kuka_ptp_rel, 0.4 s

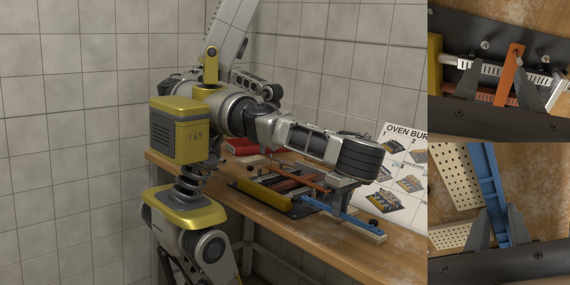R joints 106 94 -120 136 -100 81 -47, 270 -340 55, 0 1 -100, -100 0 0, 23. L joints 103 26 -102 114 -82 80 -4, 358 55 120, -1 0 -100, 100 0 -1, 43. Torso joints 425. Base. Camera -728 -1010 602, 59 75 -29, 79 -61 3

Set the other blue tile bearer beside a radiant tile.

R: PTP_REL {A1 -0.26, A2 12.28, A3 -1.31, A4 -4.78, A5 -3.21, A6 -0.26, A7 -15.90}
R: GRIP(0.2)
L: PTP_REL {A1 -3.24, A2 -16.40, A3 1.14, A4 -16.23, A5 0.23, A6 0.01, A7 0.46}
